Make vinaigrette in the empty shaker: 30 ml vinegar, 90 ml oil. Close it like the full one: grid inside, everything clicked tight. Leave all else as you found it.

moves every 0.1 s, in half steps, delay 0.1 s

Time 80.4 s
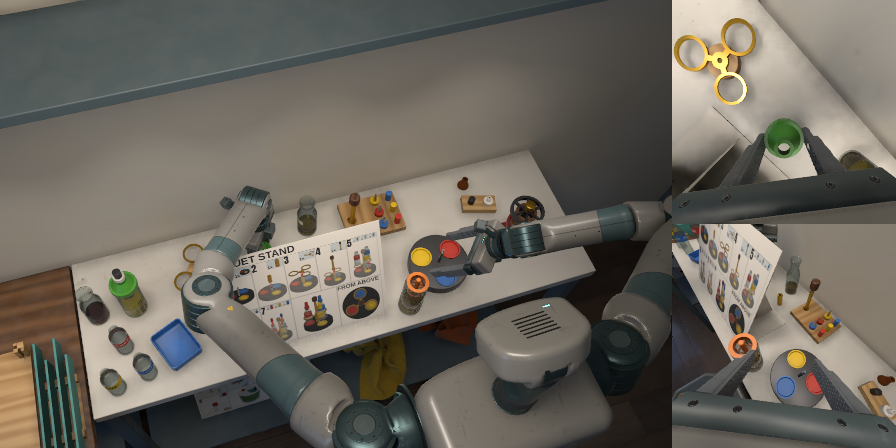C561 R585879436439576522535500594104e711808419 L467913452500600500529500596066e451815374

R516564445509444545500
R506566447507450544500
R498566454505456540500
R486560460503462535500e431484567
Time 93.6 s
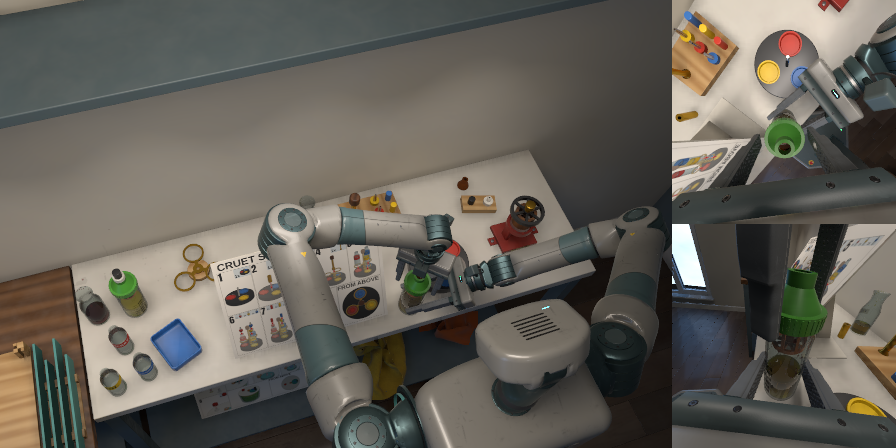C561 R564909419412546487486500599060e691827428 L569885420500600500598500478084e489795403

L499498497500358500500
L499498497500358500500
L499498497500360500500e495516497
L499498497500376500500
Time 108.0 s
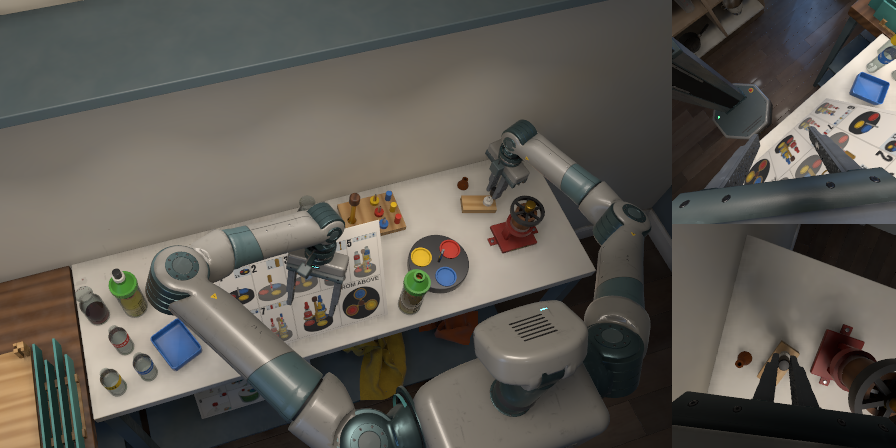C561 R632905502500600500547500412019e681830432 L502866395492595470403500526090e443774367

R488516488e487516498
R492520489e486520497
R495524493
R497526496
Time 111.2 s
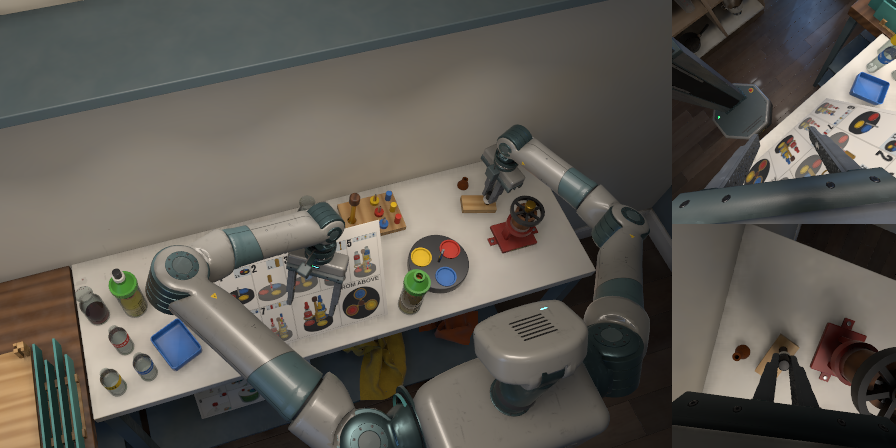C561 R628905497500600500550500413019e682831431 L502866395492595470403500526090e443774367

R425428412500484500500
R422426406499482502500
R419426402497480501500
R417428401497478501500
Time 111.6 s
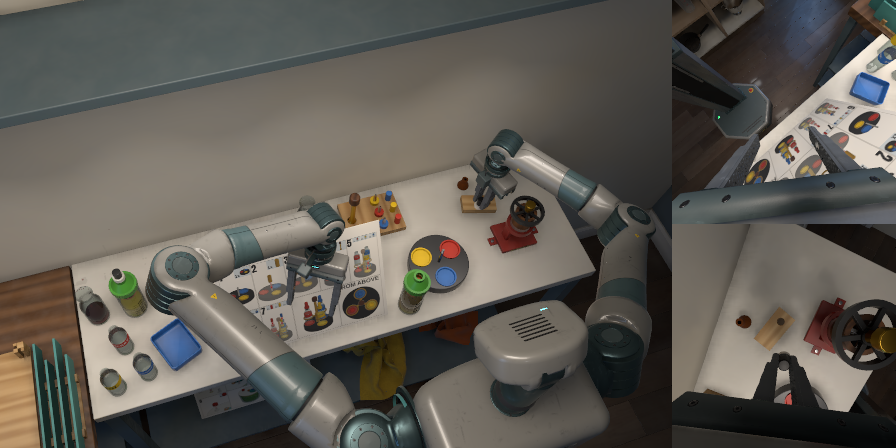C561 R618895486500600501556501417019e683830431 L502866395492595470403500526090e443774367

R419430398498474499500
R421432394498464499500
R425434390498456499500e468472524
R427440386498452499500e471458528
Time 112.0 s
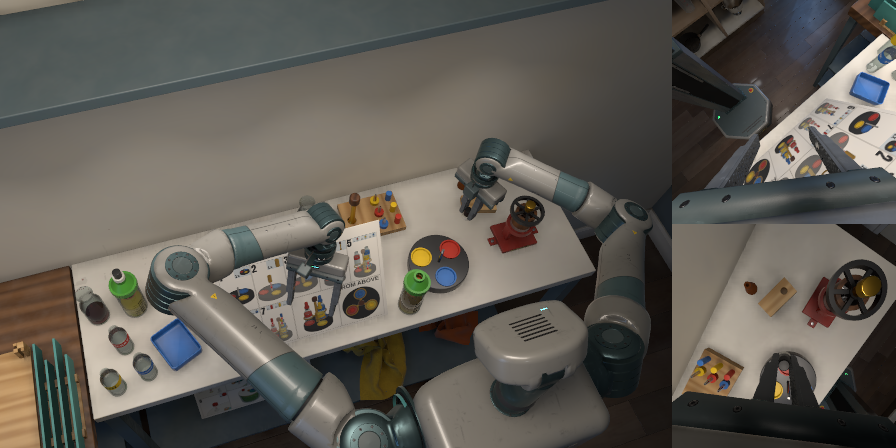C561 R605884471500600501567501426019e681828433 L502866395492595470403500526090e443774367

R430442385498456499500e464450532
R428444384497464501500e454440535
R425442385497472501500e447442536
R422442388497478501500e432436538
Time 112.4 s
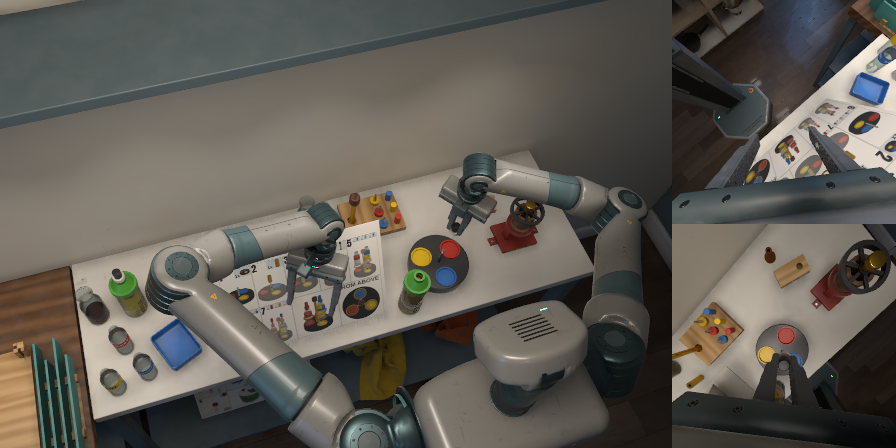C561 R593875453500600501583500444019e676821437 L502866395492595470403500526090e443774367

R422442388498482499500e419436538
R421442390e409442535
R422444392498492499500e404434533
R430452403e407442526
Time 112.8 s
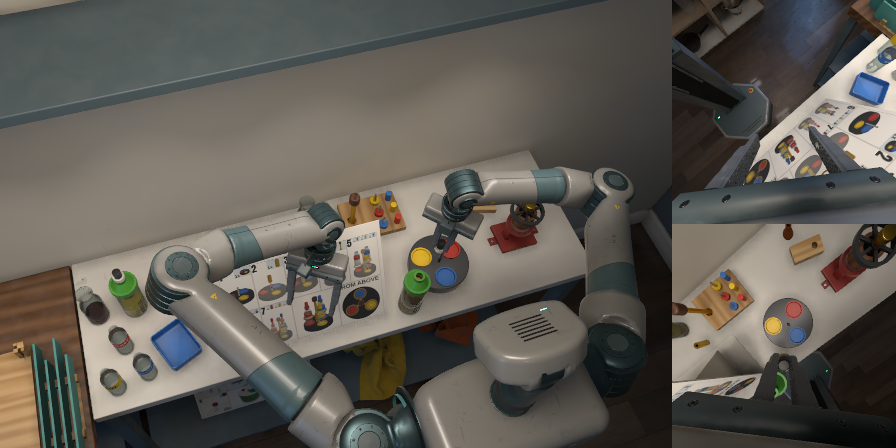C561 R579865434500600501589500454019e660808445 L502866395492595470403500526090e443774367

R440462419
R460482445
R479502470
R494516490
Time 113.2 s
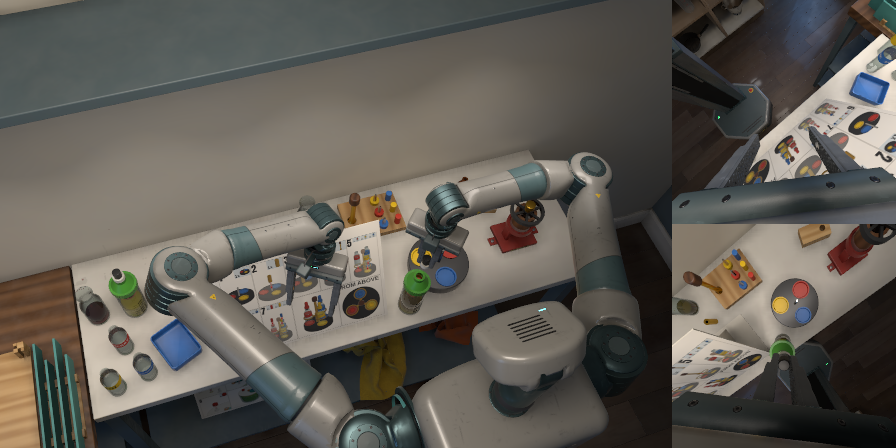C561 R570859422501600500589500455019e650803447 L502866395492595470403500526090e443774367

R502524501
R505518503
hold
hold
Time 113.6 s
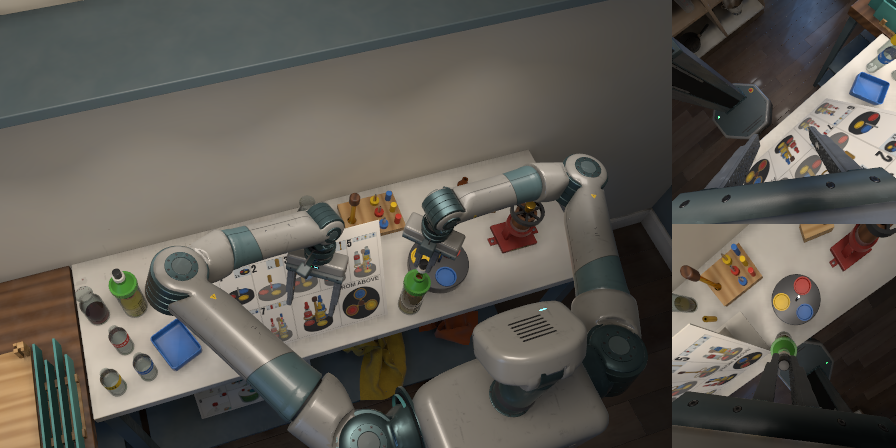C561 R570862422501600500589499455019e649805447 L502866395492595470403500526090e443774367

R501500498
hold
hold
hold
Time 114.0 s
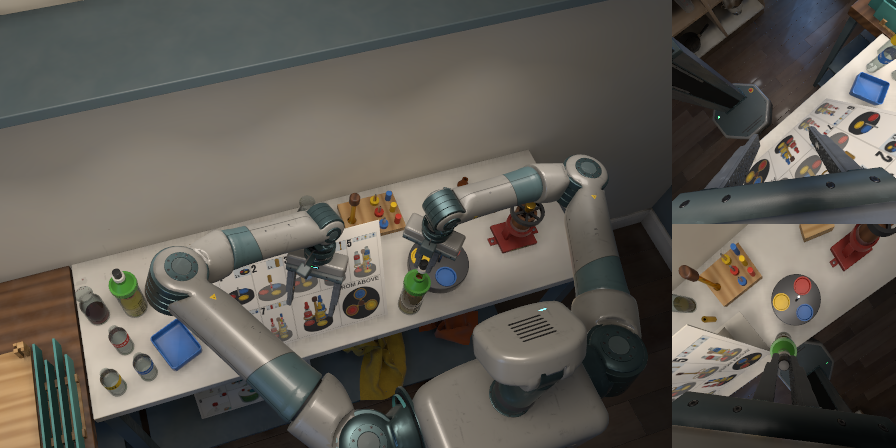C561 R570863422500600500589500455019e650805447 L502866395492595470403500526090e443774367

hold
R503498499
hold
hold
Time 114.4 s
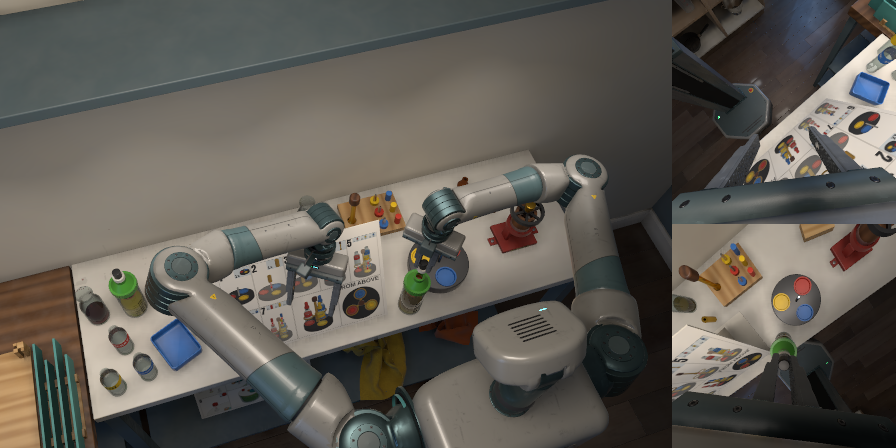C561 R570863422500600500589500455019e650805447 L502866395492595470403500526090e443774367

R501506494
R499514488
R497520487
R498524490
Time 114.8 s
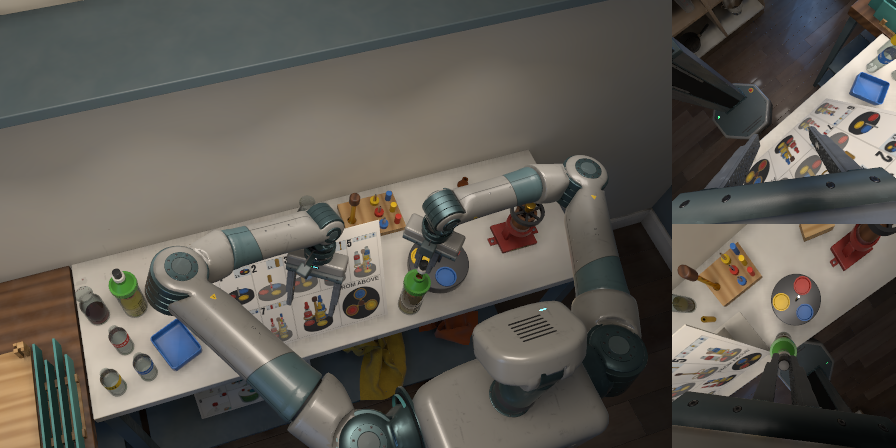C561 R570864421500600500589500455019e650806447 L502866395492595470403500526090e443774367

R499526493
R502526496
R502524496
R504522497
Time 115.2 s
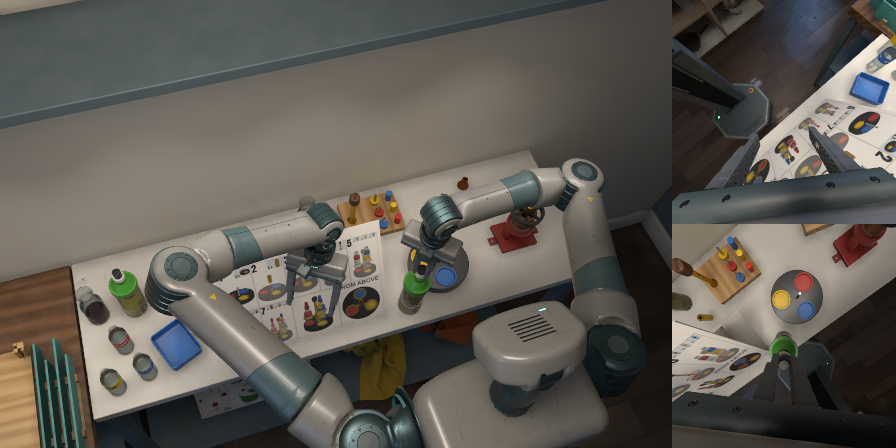C561 R569869420500600500589500455019e649810446 L502866395492595470403500526090e443774367

hold
hold
hold
hold
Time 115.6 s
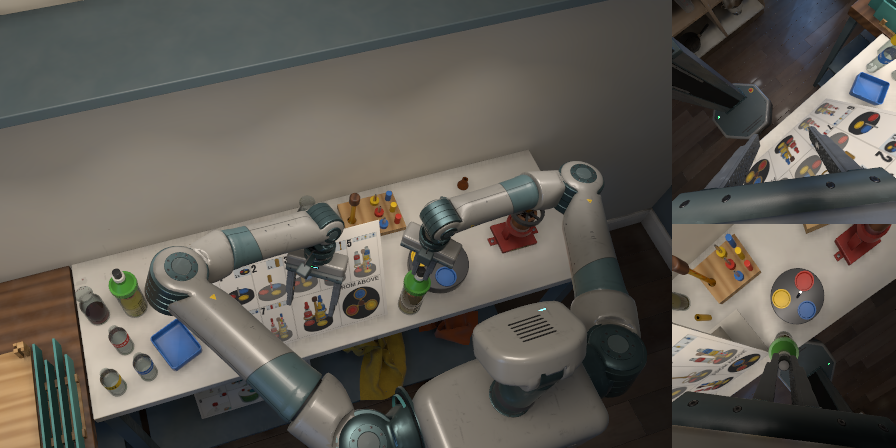C561 R569870420500600500589500455019e650811446 L502866395492595470403500526090e443774367

R503504499
R503506499
R503514499
R503522499
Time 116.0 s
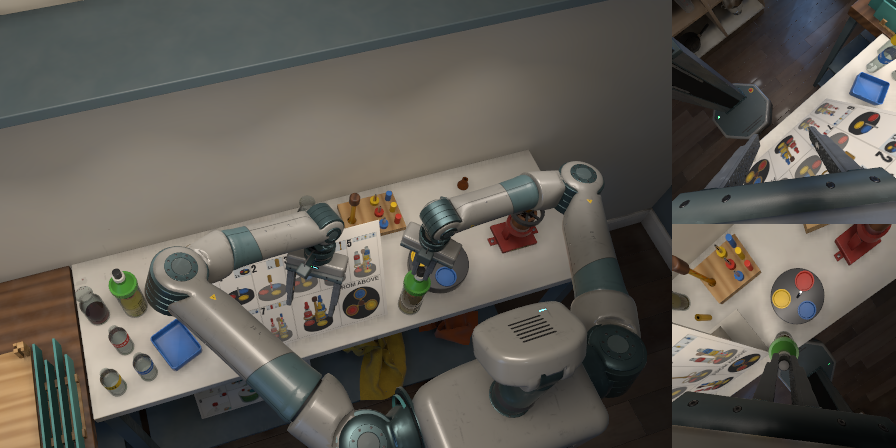C561 R569870420500600500589500455019e650811446 L502866395492595470403500526090e443774367

R504528497
R504532497
R504534497
R504530497
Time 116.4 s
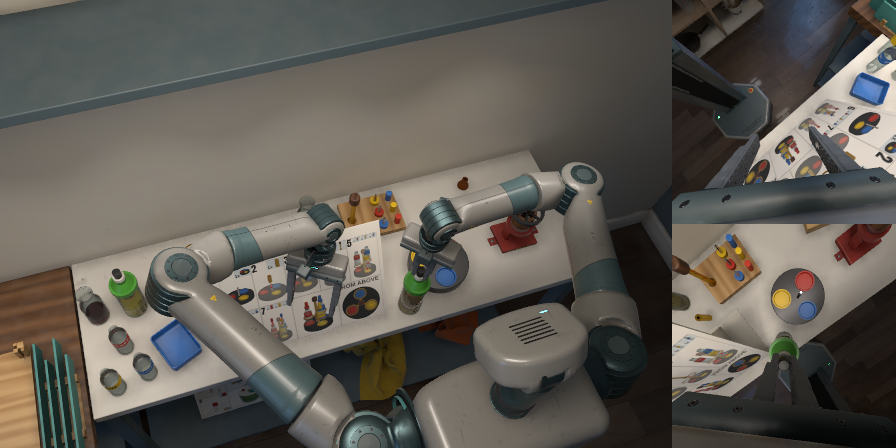C561 R569871420500600501589500455019e650811446 L502866394492595470403500526090e443774367

R504522497
R504512497
R504504497
R504496497
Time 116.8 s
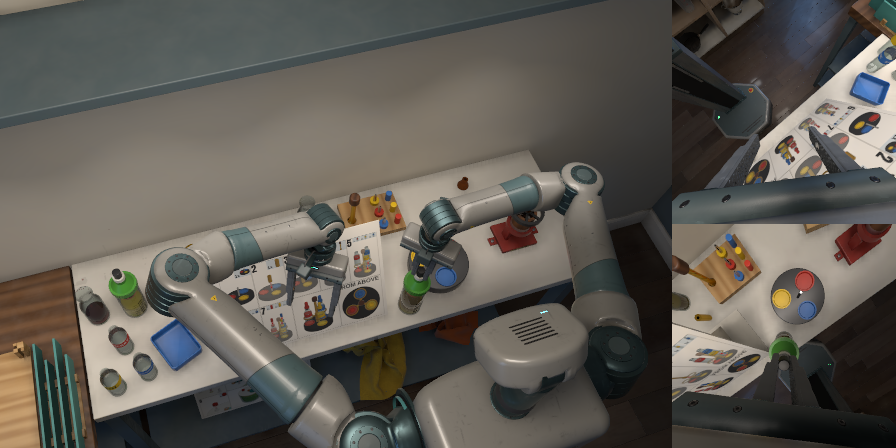C561 R569871420500600500589500455019e650811446 L502866395492595470403500526090e443774367

R504492497
R504490497
hold
R501490498
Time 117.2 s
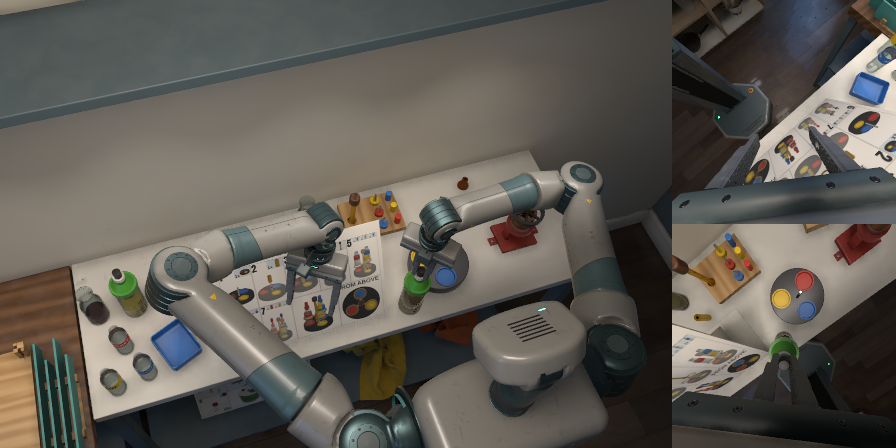C561 R569871420500600500589500455019e650811446 L502866395492595470403500526090e443774367

R501492498
hold
hold
hold
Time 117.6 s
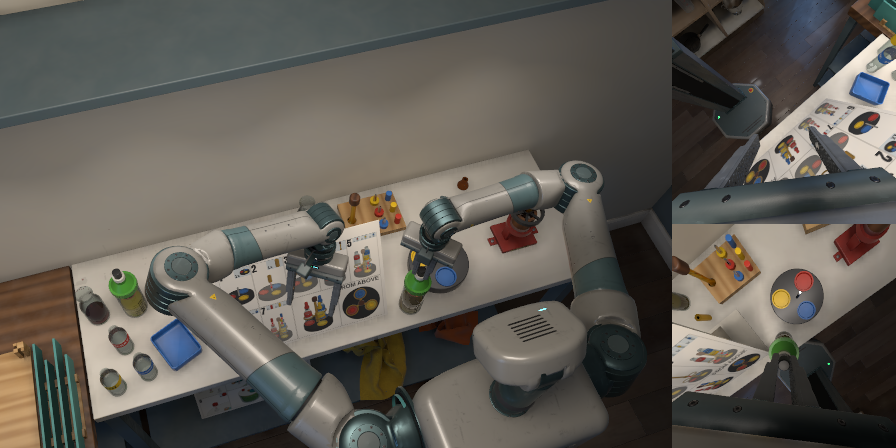C561 R569870420500600500589500455019e649810446 L502866395492595470403500526090e443774367

hold
hold
hold
hold
